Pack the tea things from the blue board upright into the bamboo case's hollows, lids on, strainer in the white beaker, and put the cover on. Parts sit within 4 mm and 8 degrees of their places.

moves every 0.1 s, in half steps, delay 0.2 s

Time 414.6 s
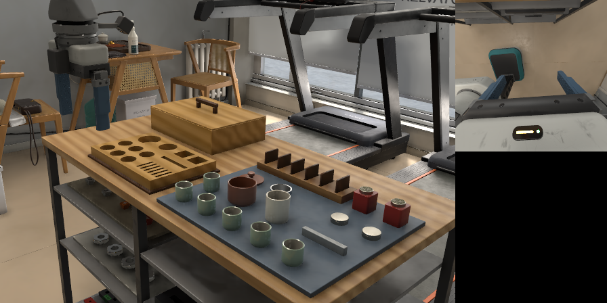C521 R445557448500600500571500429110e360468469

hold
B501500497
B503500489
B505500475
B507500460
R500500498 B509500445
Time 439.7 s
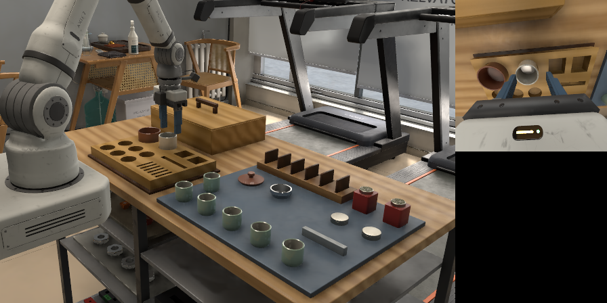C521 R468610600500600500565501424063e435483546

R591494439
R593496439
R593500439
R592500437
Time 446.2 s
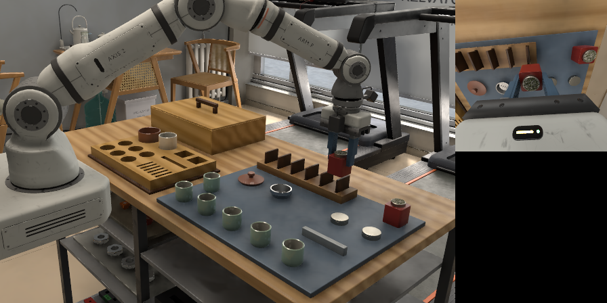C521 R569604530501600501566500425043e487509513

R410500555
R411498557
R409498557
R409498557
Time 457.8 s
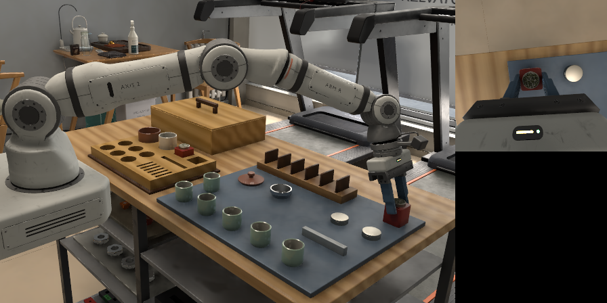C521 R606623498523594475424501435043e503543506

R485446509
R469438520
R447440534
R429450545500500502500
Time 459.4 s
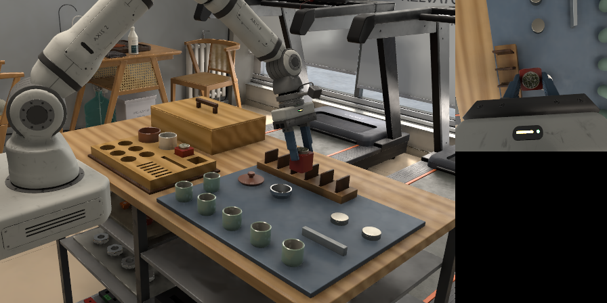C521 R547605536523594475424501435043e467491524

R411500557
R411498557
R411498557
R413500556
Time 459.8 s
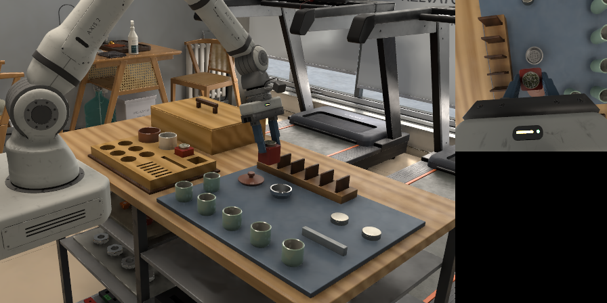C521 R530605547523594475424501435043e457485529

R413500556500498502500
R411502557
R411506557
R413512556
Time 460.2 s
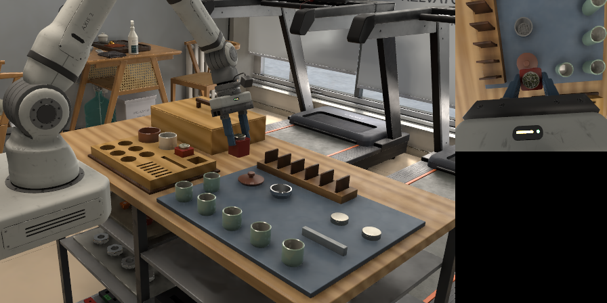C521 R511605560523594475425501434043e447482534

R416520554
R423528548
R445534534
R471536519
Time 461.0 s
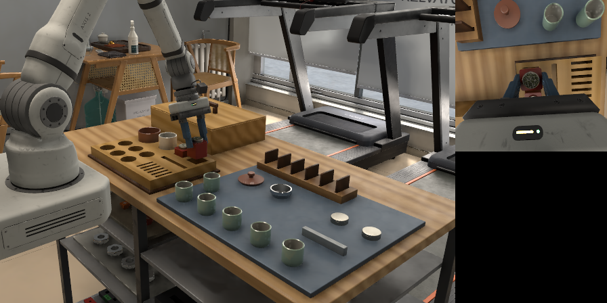C521 R486615576523594475425501434043e441485546

R500502500
hold
hold
hold
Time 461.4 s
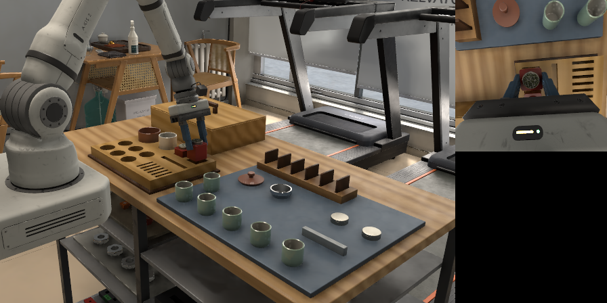C521 R486616575523594475425501434043e441485546

hold
R502502500
R502504500
R500506500
R500508500
R500510500
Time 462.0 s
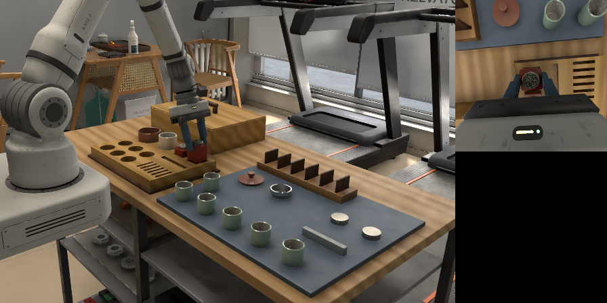C521 R487616575523594475425501434043e441486547

R500510500
R500508498
R500508498
R500508500
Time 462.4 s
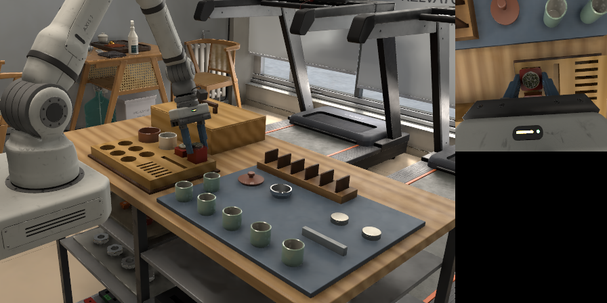C521 R487619575523594475425501434043e442487548

R500510500
R500510500
R500508500
R500508500
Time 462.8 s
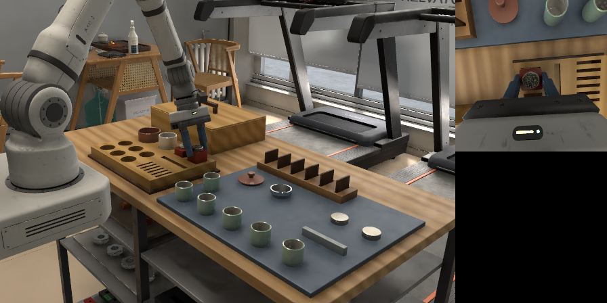C521 R487621575523594475425501434043e443488549

R498508500
R498508500
R500508500
R500506500
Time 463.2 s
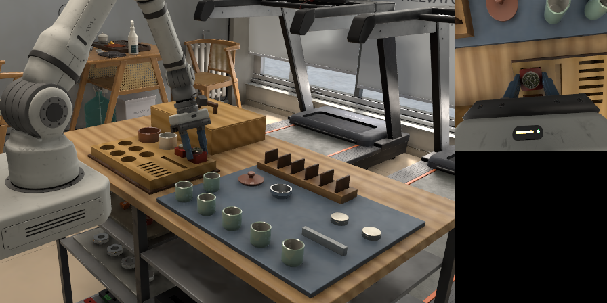C521 R487623575523594475425501434043e444489550

R500504498
hold
hold
hold
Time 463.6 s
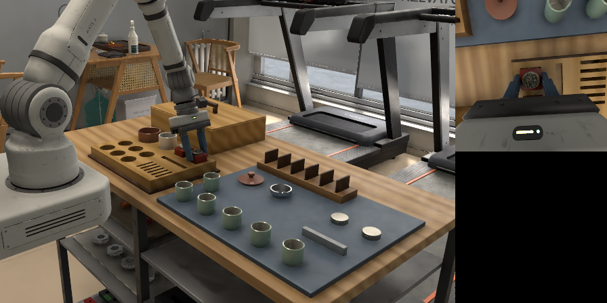C521 R487624575523594475425501434043e444490551

R500500500500502500510
R500500500500502500507
hold
hold
hold
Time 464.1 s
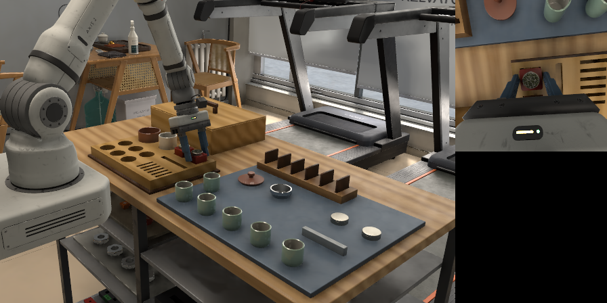C521 R487624575523594475424501435050e444490551

hold
R500484500
R500466500
R501456496
R506456491
R519468472502500502500
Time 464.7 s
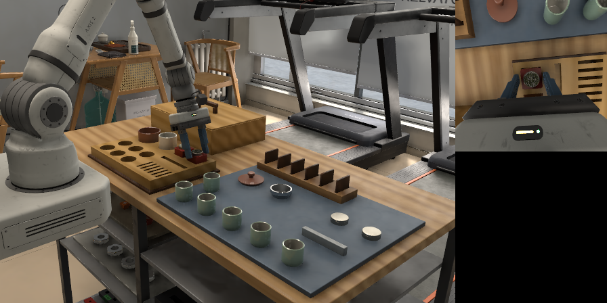C521 R487618575523594475424501435050e442486547

R534482451503500504478
R549490432505500505500
R559494418505500505500
R561498412507500505500
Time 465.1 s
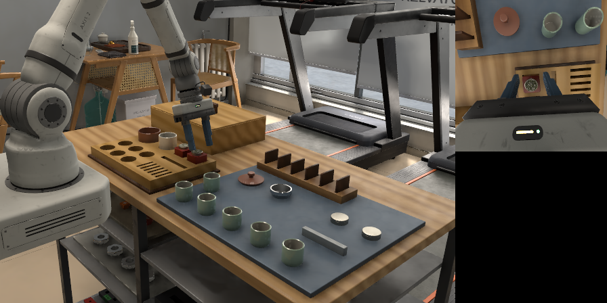C521 R494613566520595477424501435049e444483539

R562500414507500505500
R560500414505500505500
R560500414505500505500
R562500414505500505500
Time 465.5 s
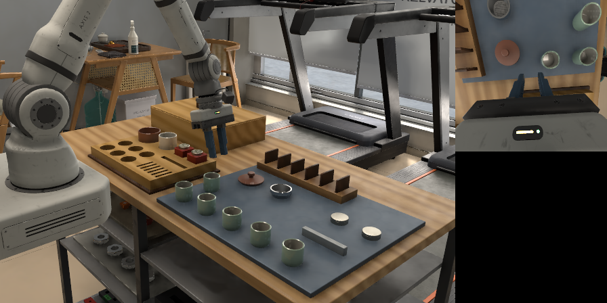C521 R507613547516597482424501435028e451481527

R561500412505500505500
R562500414507500505500
R562500414507500505500
R562500414505500503500
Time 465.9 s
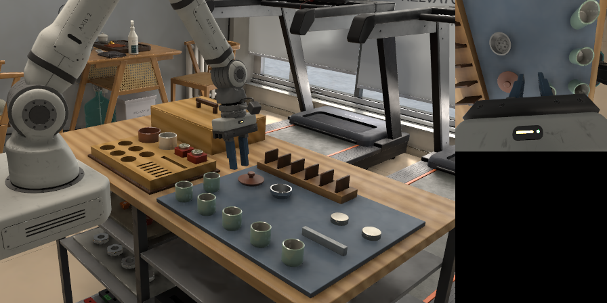C521 R520613528512598487424501435028e459483516

R562500414505498503500
R560500414505498505500
R561500412505500505500
R561500412505500505500
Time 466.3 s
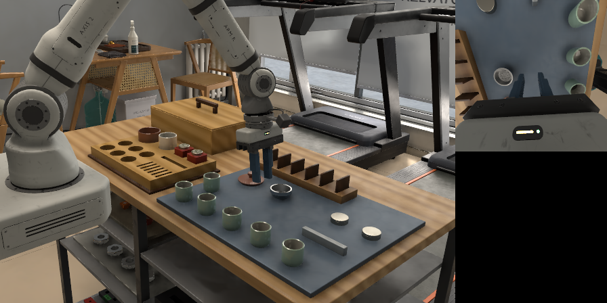C521 R534613509508599492425501434028e467486506

R562502414505500505500
R560506414507500505500
R560510414507500505500
R558520416505500505500
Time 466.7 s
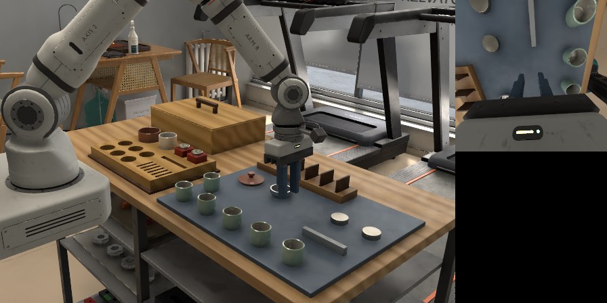C521 R545613492504600496425500434028e475493495

R554530425505500503500
R538536449502500502500
R521536470
R508524488500500500500
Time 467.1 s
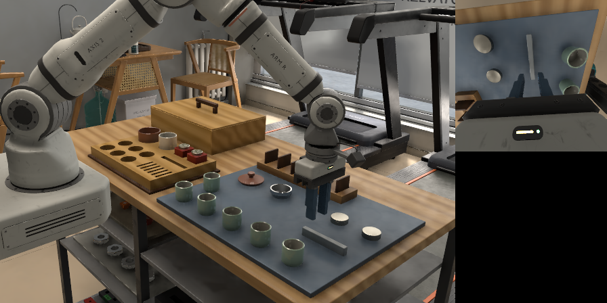C521 R557619475501600500425501434028e485505486

R502512498
R500502500
hold
hold
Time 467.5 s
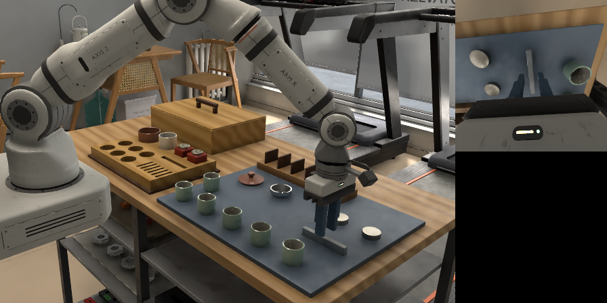C521 R559623473500600501425501434028e486507485

R498506500
R498512502500502500492
R500520502
R500524500
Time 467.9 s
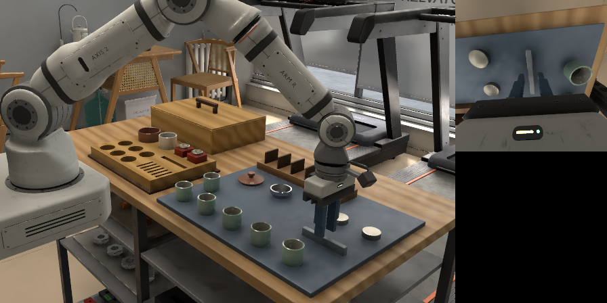C521 R559625473501600500424501435025e487508485

R500520500
R500510500
hold
hold
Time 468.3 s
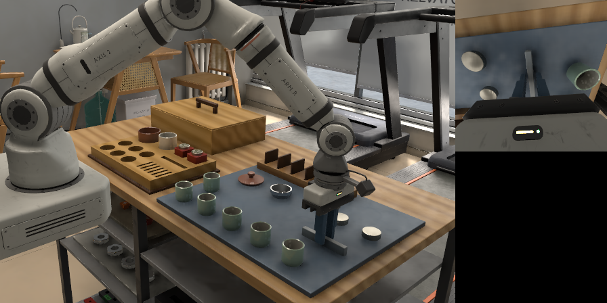C521 R559628473500600500424501435020e488510485

hold
R500500500500500500488
hold
hold
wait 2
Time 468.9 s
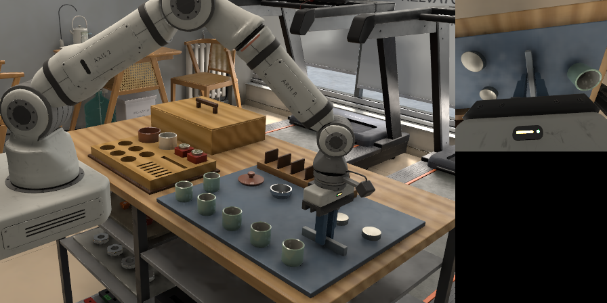C521 R559628473500600500424501435012e488510485

R500500498500500500496
hold
hold
R500500500
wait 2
R498484502
R497466505
R486448515
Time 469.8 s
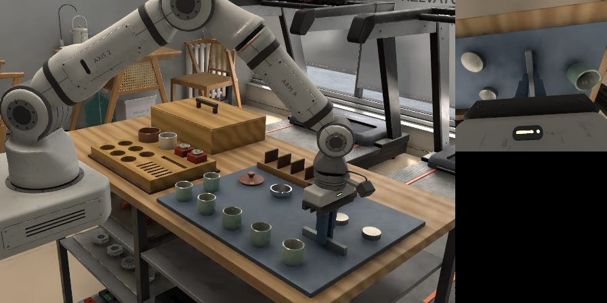C521 R559628473500600500424501435011e488510485

R471442530
R454448551
R439460568
R432474575
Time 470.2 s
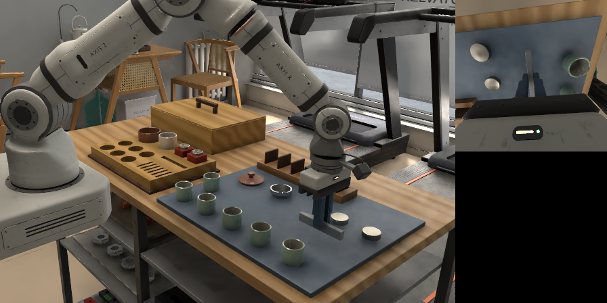C521 R553616479501600500424501435011e481500489

R430484575
R430492575
R429496578
R429498578
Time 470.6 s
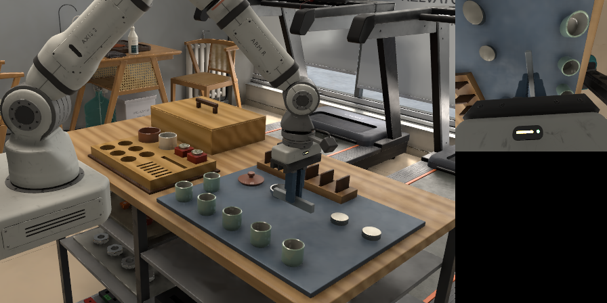C521 R540613494501600500424501435011e471489497

R430498577
R430500577
R429500578
R429500578
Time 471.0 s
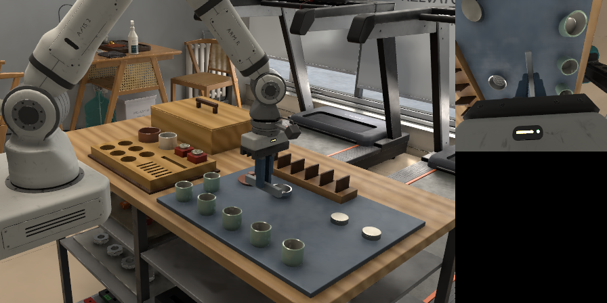C521 R525612511501600500424501435011e463483505

R430498577
R430498577
R430500577
R428500576
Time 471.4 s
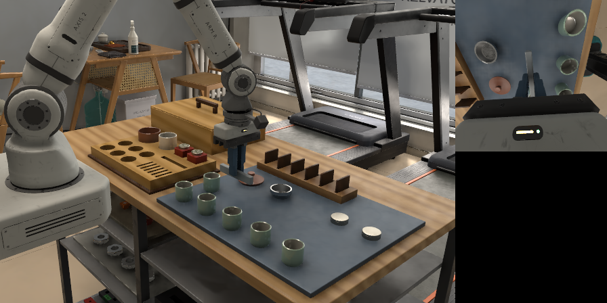C521 R509613528501600500424501435011e454479513

R429500578
R430498577
R430500577
R430504577
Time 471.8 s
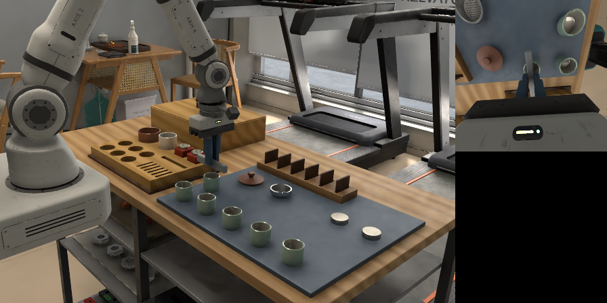C521 R494613544501600500424501435011e446477521

R430506577
R432512575500498502500
R437518570
R455526553
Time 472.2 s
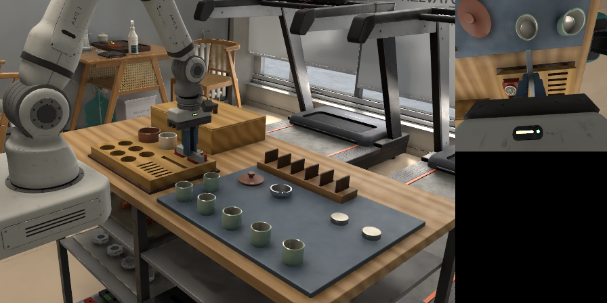C521 R479614561501600500424501435011e440477530

R473530531502500500500
R488524514
R497514505
R500506500
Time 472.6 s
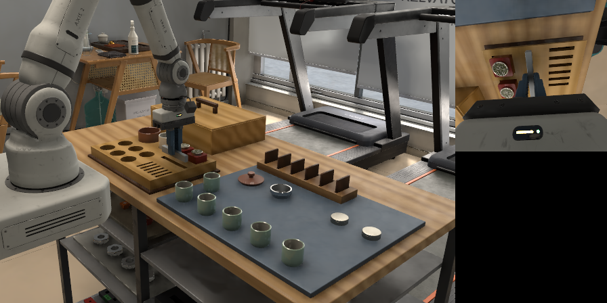C521 R470620571500600500425501434011e440480537

R502502500
hold
R500500500
hold
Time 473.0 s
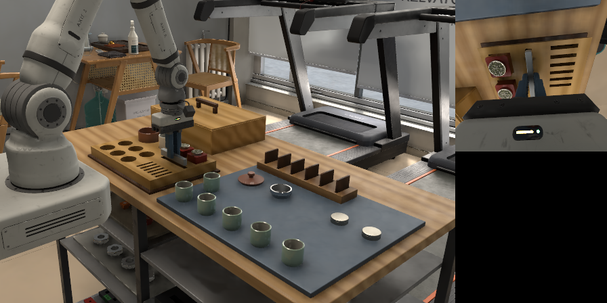C521 R470621571500600501424501434011e440481538

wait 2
R500502500
R500504500
R500506500
R500506500
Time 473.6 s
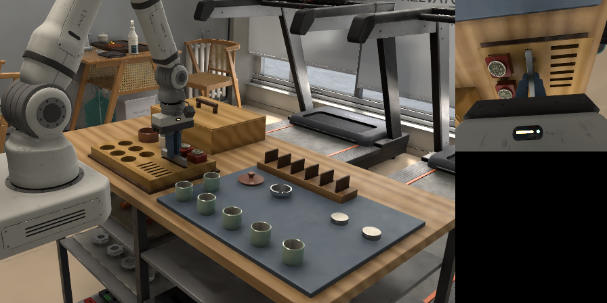C521 R470622571500600501424501434011e441481538

R500508500
R500508500
R500510500
R500508500
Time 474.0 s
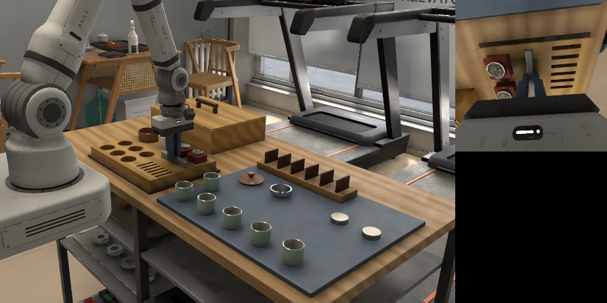C521 R470624571500600501424501434011e442482539

R500506500
R500504500
hold
hold
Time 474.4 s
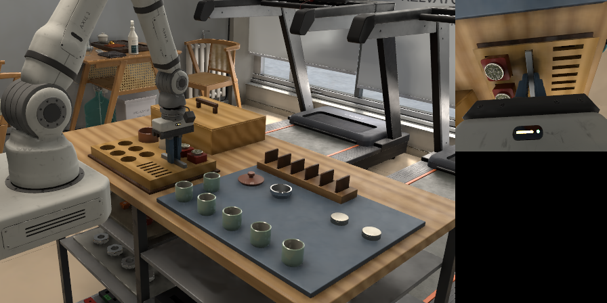C521 R470625571500600501424501434011e443483540

R500502500500500500510
R500502500500500500508
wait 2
R498500498
hold
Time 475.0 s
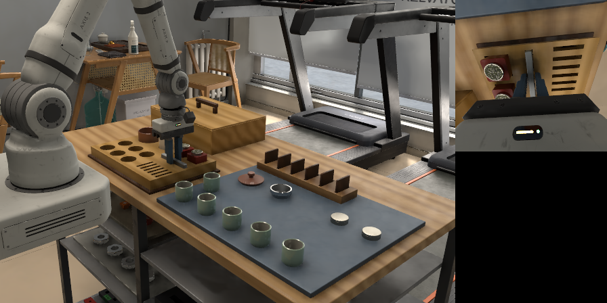C521 R470625571500600501425501434019e443483541

hold
hold
R500482500
R502464500
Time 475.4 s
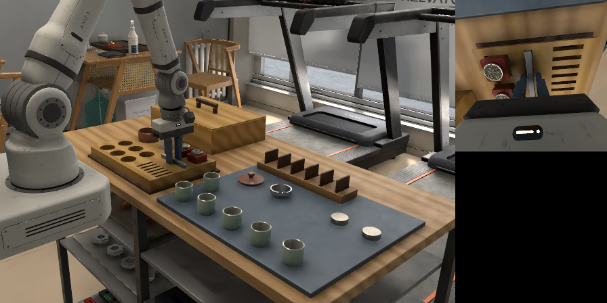C521 R470625571500600501425501434019e443483541

R514450501500492500500
R531446503500480500500
R546454506500472500500
R554468505500466500503
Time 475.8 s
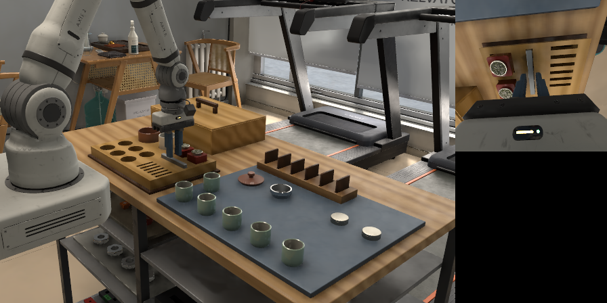C521 R472617571500600501428501431019e439479534

R558480506500464500500
R558486506500462500500
R558490506500462500500
R558492506500464500500
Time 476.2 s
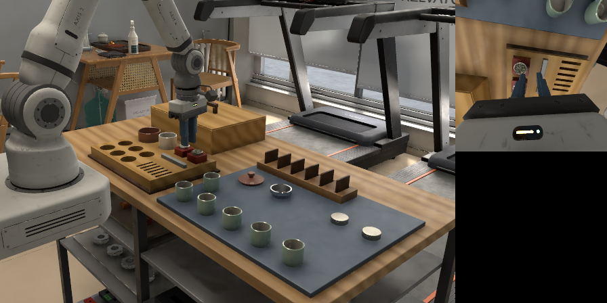C521 R483610572500600501447501415022e442479532

R558494506500464498500
R556498506500464498500
R556498506500462500500
R558498506500462500500
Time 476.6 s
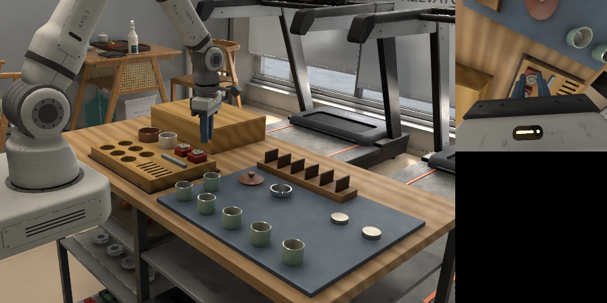C521 R496609574500600501473501404022e449482533

R558498506500464500500
R558500504500464498500
R558502506500464498500
R556502506500464500500
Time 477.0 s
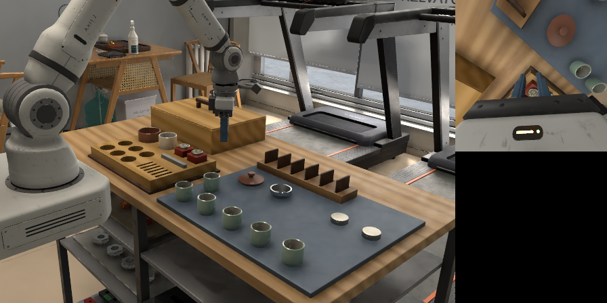C521 R508608575500600501500501400022e455487535

R556502506500464500500
R558502506500462500500
R558502506500462498500
R558504504500464498500
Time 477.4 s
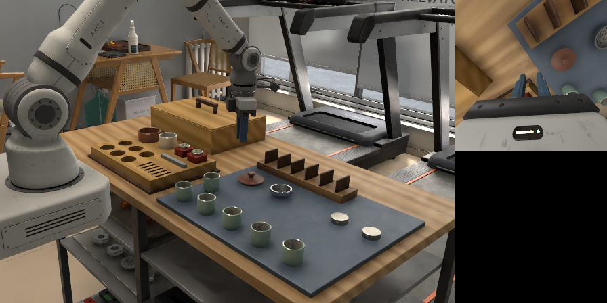C521 R521609576500600501528501404022e463492536

R556508504500464500500
R556510506500464500500
R550518505500468500500
R537522504500476500500
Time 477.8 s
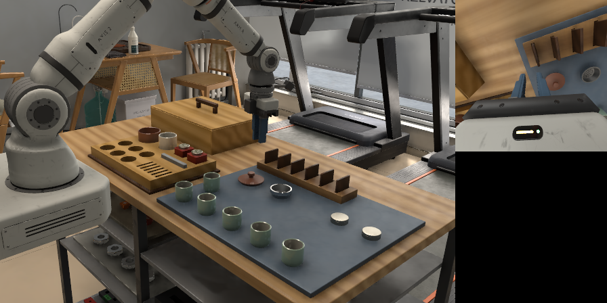C521 R533610577500600500553500415022e470500538

R521516502502486500500
R508506501
R500500498500500498500
hold
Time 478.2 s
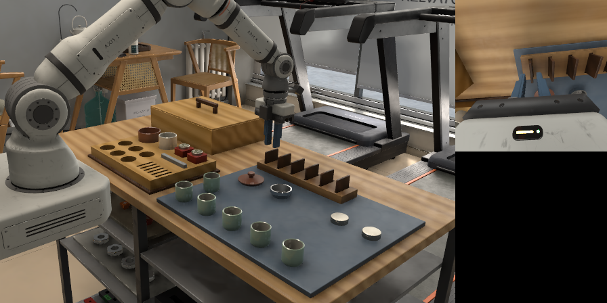C521 R540614578499600501566501425022e474504538

hold
hold
R500508500
R500520500500502500492
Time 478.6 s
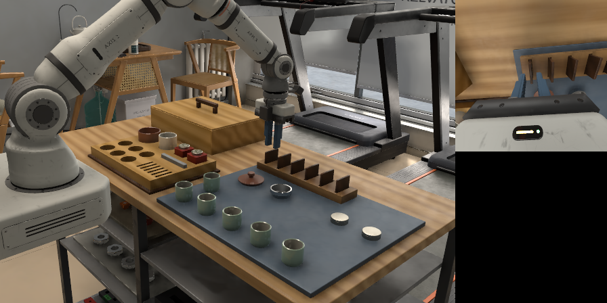C521 R540614578500600500566500425022e474504539

R498532500
R498536500
R500528500
R500516500
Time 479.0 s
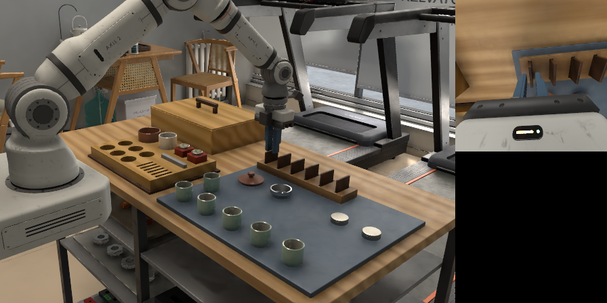C521 R540621578500600500565500424014e475507540

R500506500
hold
hold
hold
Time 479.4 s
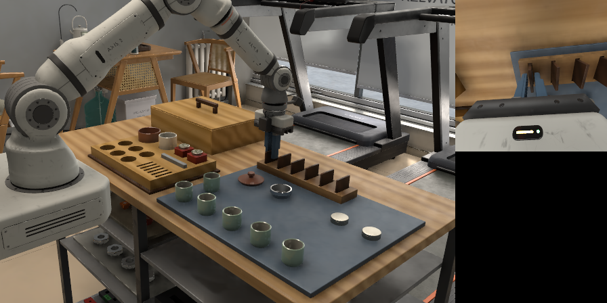C521 R540622578500600500565500424014e476508540

R500498500500500500486
hold
hold
hold
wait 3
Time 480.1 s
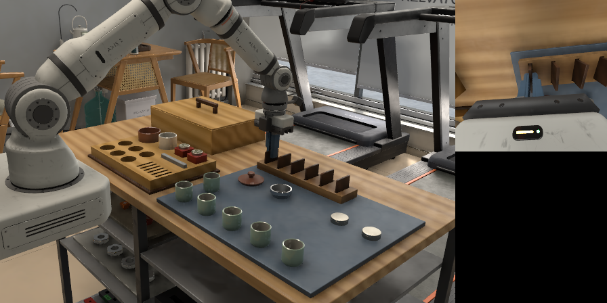C521 R540622578500600500565500424005e476508540

hold
R500484500
R500464500
R498448498
R493444497
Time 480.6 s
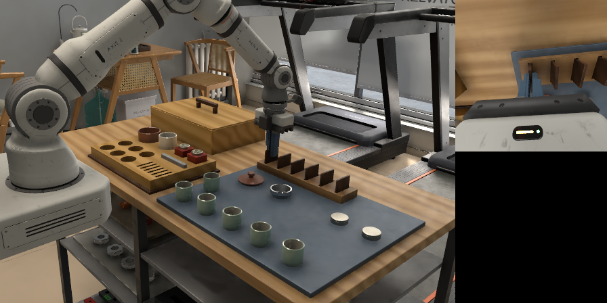C521 R540619578500600500565500424005e475506540

R471452497
R444462494
R419472490
R402482487
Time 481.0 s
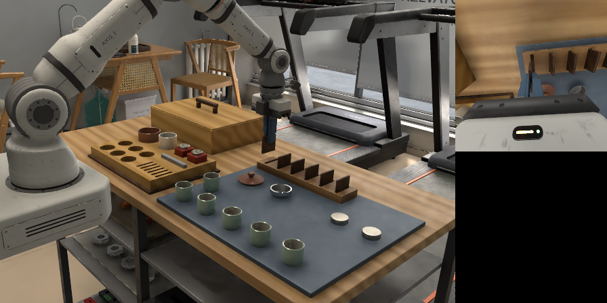C521 R532608577500600500565500424005e468498537

R394490486
R392494487
R394496486
R394498486
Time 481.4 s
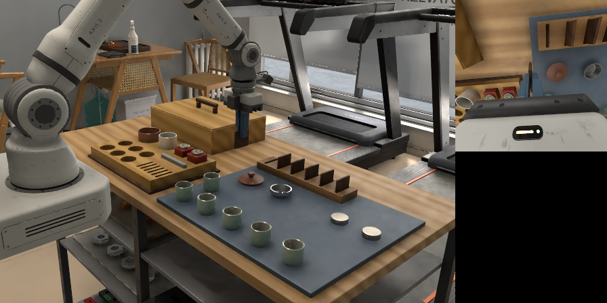C521 R509606574501600500565500424005e455486534

R394500486
R394500486
R394500486
R394500486
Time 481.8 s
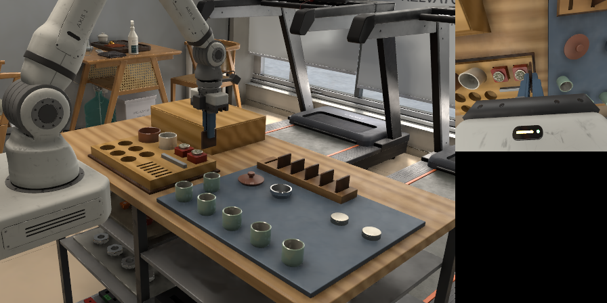C521 R486606572501600500565500424005e442478531

R394504486
R394508486500498502500
R398516486
R406524488
